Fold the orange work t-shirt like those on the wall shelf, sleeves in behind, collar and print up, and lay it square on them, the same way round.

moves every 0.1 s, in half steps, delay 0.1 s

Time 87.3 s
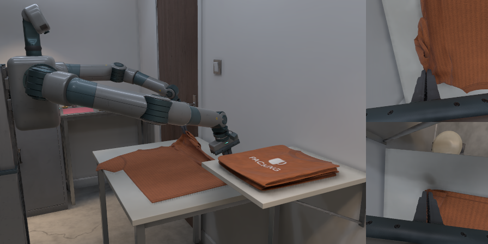C513 R556642597530595513414533461004e474555532 L503629723529595513414532461002e402535725

hold
L503502503
R498498501 L498500501
Re502500517
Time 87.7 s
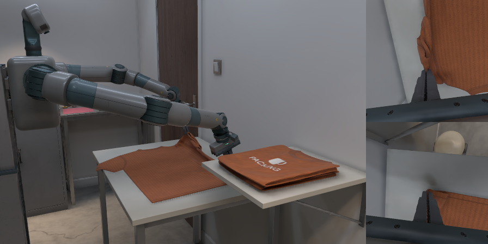C513 R557643597531594514414534461004e474556532 L505631724531594514414534461002e403538723

hold
hold
hold
hold
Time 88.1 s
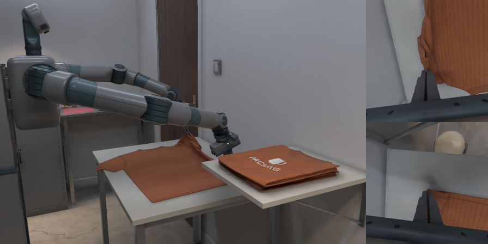C513 R557643597531594514414534461004e474555533 L505631724531594514414534461002e403538723

hold
hold
R496496498 L497496500
hold
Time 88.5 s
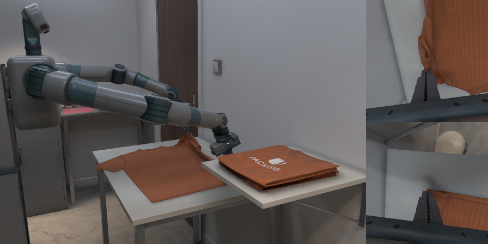C513 R557643597531594514414534461004e474555533 L505631724531594514414534461002e403538723

hold
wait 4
R494496500 L493496498
R493494498 L486494496
R488492495 L477490491
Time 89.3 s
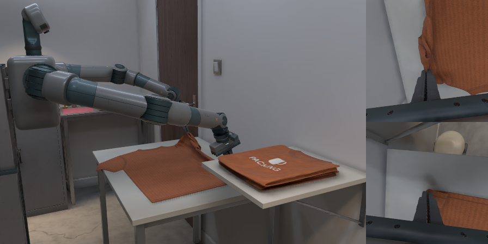C513 R557643597531594514414534461004e474555533 L505631724531594514414534461002e403538723

R482490494500500497500 L468488488
R477488491 L460486482
R474488491502500496500 L455486478
R472490490 L451488477
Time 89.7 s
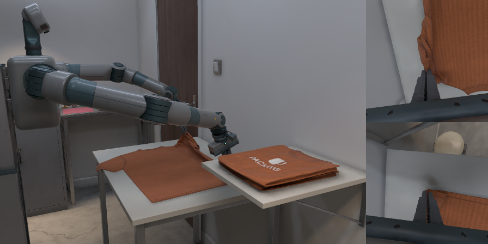C513 R555642596532594514415535461004e474554529 L501629722531594514414534461002e401535726

R472492490503500497500 L448492476
R472494490 L449494478
R472496490503500497500 L449496478500498500500
R472496490 L449498478
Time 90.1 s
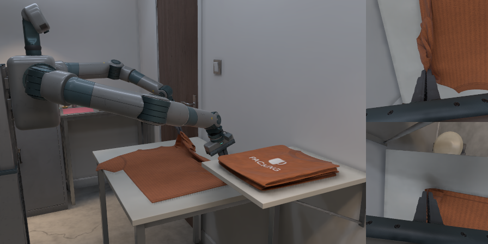C513 R551641595533593515415537462004e473553523 L494628719532594514414535462002e396531731

R472498490502500496500 L451502477500500497500e479486518
R472500490503500495500e495498476 L449506478502500496500
R472502490502500493500 L449510478
R472504490503500495500 L449514478502500496500
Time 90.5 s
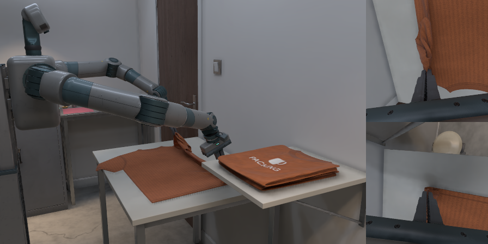C513 R547641593535592516416539462004e472553518 L486628715533593515415536461002e392529734

R472504490503500495500 L452516478502500496500
R472508490503500495500 L455518478502500496500
R475508490502500493500 L456520480502500496500
R477510491502500493500 L457524481
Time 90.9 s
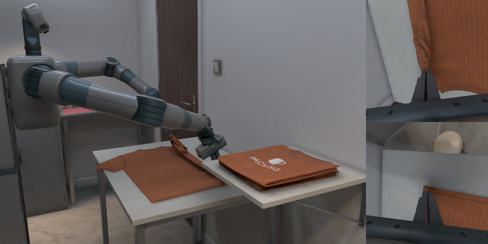C513 R543642591538591517417542463004e470553513 L479631711535592516416538462002e389529737

R478508493503500495500 L460526482500500497500
R478510493503500495500 L461530483500500497500
R479514494503500495500 L464532483502500496500
R481518493502500493500 L466538485
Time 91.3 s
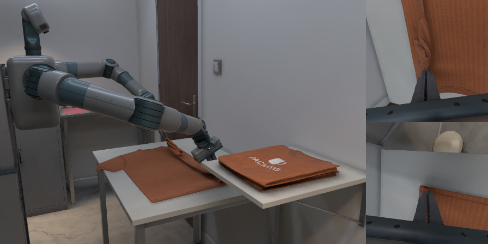C513 R540644590541589519419545464004e469554509 L473635708536592516416540462002e387531739

R481518493502500493500 L467540486502500496500
R482518494 L470542487
R483516496503500495500 L475536490e502524499
R489512496e497508497 L481530490502500499500
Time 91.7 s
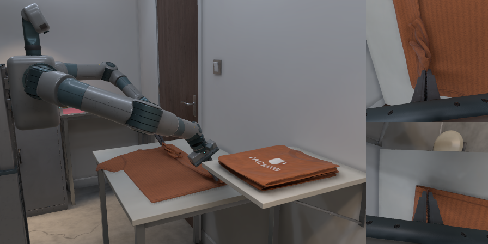C513 R537647589544588520420548464004e467557506 L468642706538591517417541462002e385536740

R493508498 L488520495
hold
hold
L497500500
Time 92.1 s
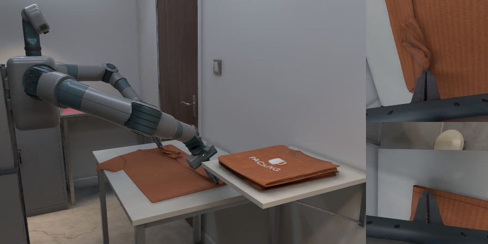C513 R536649588545587521421550465004e467557505 L465646705538591517417542462002e386538740

R497498500
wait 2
R497500500497500503500 L497502500498500501500
R496502498495500507500 L496504501497500503500
R496504498493500514500 L494510500495500507500
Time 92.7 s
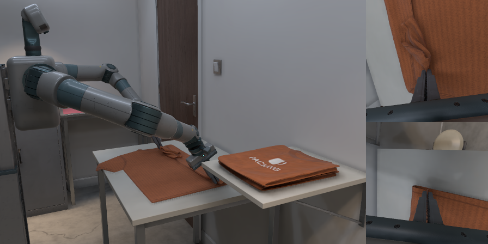C513 R536649588545587520420549464004e467557506 L465646705538591517417542462002e386538740

R494504500492500518500 L494512500495500510500
R494506500490500519500 L493514498495500512500
R494506500490500519500 L493512501495500512500
R496504498492500518500 L493512501495500510500
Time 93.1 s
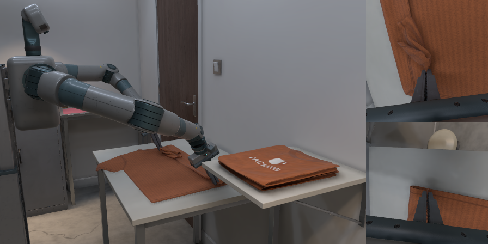C513 R535651588536592516416540462004e468556509 L465649705533593515415536461002e387538739

R494502500493500517500 L493510501497500508500
hold
hold
hold
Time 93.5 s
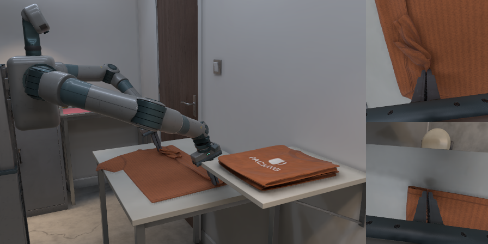C513 R535651588529595513413531461004e470556514 L464650705529595513414532461002e388538738

hold
hold
R497494500500500500526 L498496501500502500527
R497492500 L498494501
hold
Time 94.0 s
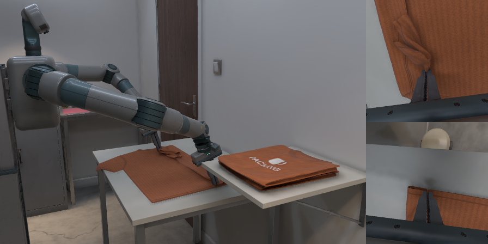C513 R535651588528595513413531461011e470556514 L464650705529595513414531461016e388538738

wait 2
R498496501
hold
R498494501 L498496501498500501500
R497486500498500501500 L497490500
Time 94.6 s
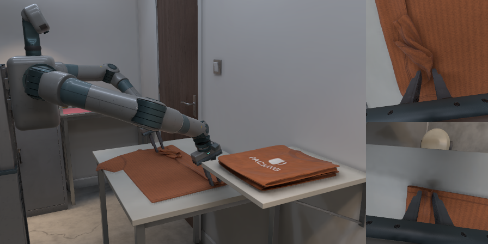C513 R535651588528595513413531461030e470555514 L464650705529595513413531461029e388538738

R494474500498500504500 L497478500498500504500
R492454497495500510500 L496464498497500508500
R488440495495500512503 L499450498496500511500
R481436493493500514500 L500448497495500512500
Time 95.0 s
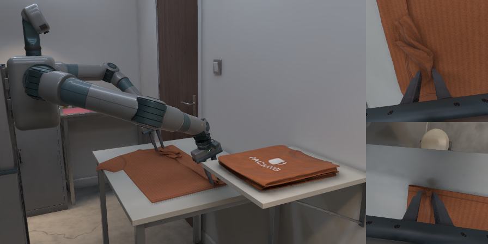C513 R534648588526596512413529461030e470554514 L464647705527596512413529461029e387536738

R471442488493500517503 L505452496494500511500
R460450482493500517500e503466495 L514458488495500510500
R448456474493500517500 L525462483495500510500
R431462467493498514500 L539466474497500508500
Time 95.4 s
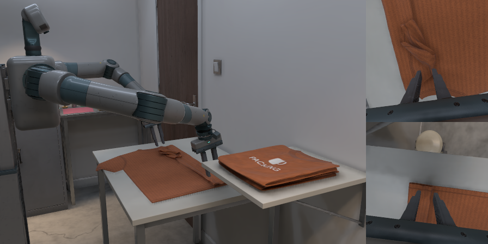C513 R531639586518598508411520460035e471548513 L465640705521597509411522460029e388531738

R418468457492500515505 L549470468497500508500
R406474452493500514500 L557476461497500508500
R403480449493500514500 L562480459497500508500
R412486457495500512500 L556488464
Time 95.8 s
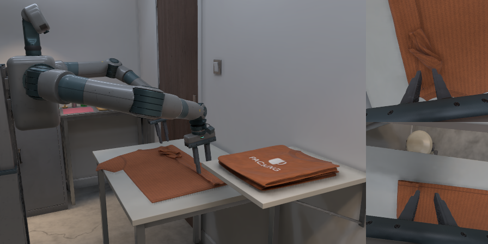C513 R519633580511599505410512459040e469544506 L472635700516599507410517460029e395530732

R431492467496500511500 L545492472498500504500
R456496480 L525496483
R478498490498500504500
hold
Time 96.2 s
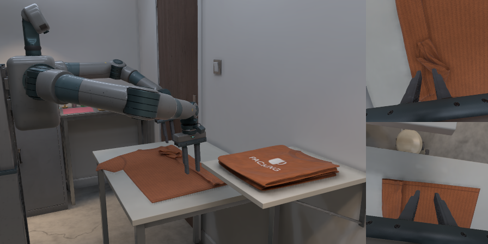C513 R508632574505600503409506459040e466543499 L481634695512599506410514460029e402531725

R496496501
hold
hold
hold
hold
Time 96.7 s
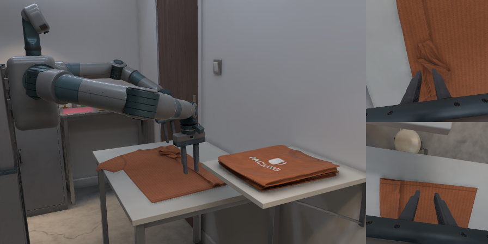C513 R507632573505600502409505459040e466543498 L481634695512599506410514460029e402532725

L497498503
hold
hold
L498500501
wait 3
L498498501500496500500
L498498501498492501500
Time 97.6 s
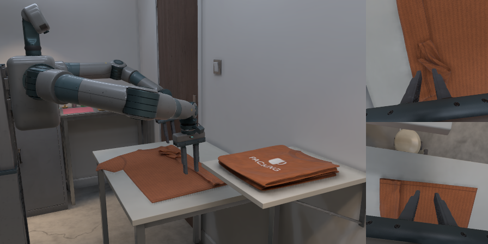C513 R507632574505600502409505459040e466543498 L481634695513599506410514460029e402532725

L500498500497482503500
L502500499497474503503
L502502496495464504500
L505506496495460504500
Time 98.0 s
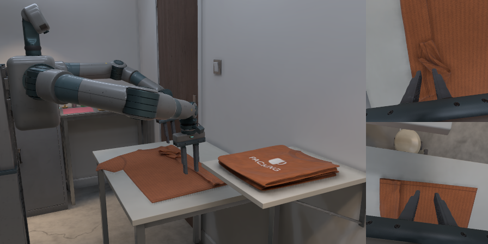C513 R507632574505600502409505459040e466543498 L482634695511599505413512453032e403532724

L505508496494456505500e519514476
L503510497494454505500e519514476
L502512499494452505500
L502516496494452505503
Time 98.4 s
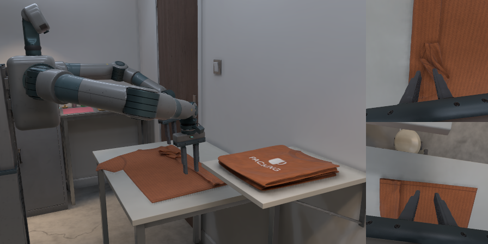C513 R507632574505600502409505459040e466543498 L483636694507600505426508433032e405534721

L500518494494452505500
L500520494494454505500
L499522496494454505500
L499524496494454505500
